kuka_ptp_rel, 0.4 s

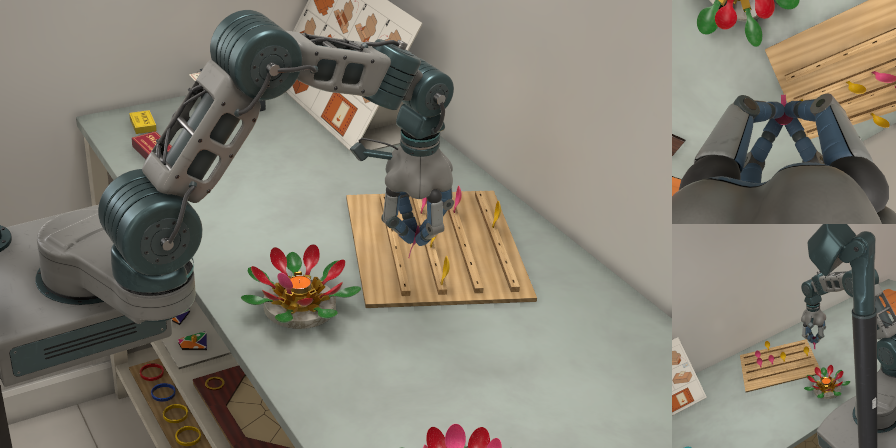R joints 72 -72 30 89 -5 58 5, 556 -138 149, 6 5 -100, 100 -2 6, 7, tips 0 -12 156, 14 0 156, 0 14 156, -14 0 156. Torso joints 584. Base. Camera -285 -1374 1085, 42 74 -53, 88 -48 1

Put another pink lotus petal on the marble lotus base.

PTP_REL {A1 7.78, A2 -5.92, A3 -10.66, A4 19.21, A5 -7.40, A6 -5.16, A7 24.28}
GRIP(0.0)
SET_thumb({thumb_x 0.0, thumb_y 0.5, thumb_z -1.0})
SET_index({index_x -1.1, index_y 0.0, index_z -1.0})
SET_middle({middle_x 0.0, middle_y -0.6, middle_z -1.0})
